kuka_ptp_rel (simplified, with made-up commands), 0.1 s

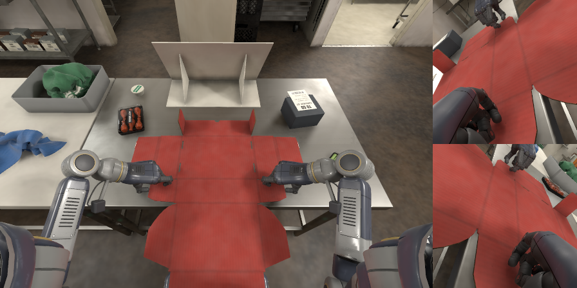R joints 99 14 -82 107 59 -102 -75, 345 -199 3, 3 10 -99, 26 96 10, 29, tips 16 16 107, 16 77 108, 6 44 74, -10 40 66, -21 39 59. L joints 99 28 -93 107 70 -89 -69, 346 195 2, 3 -11 -99, -25 96 -11, 30, tips 16 -15 107, 16 -76 107, 6 -44 74, -10 -40 66, -21 -39 60. Torso joints 514. Base. Head 0 55. Camera 104 0 604, 57 0 -82, 0 -100 0

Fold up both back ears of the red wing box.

R: PTP_REL {A1 -1.42, A2 0.68, A3 0.94, A4 0.86, A5 0.75, A6 -0.15, A7 1.48}
R: GRIP(28.1)
L: PTP_REL {A1 -0.99, A2 0.34, A3 1.04, A4 0.86, A5 0.38, A6 -0.49, A7 1.23}
L: GRIP(27.6)
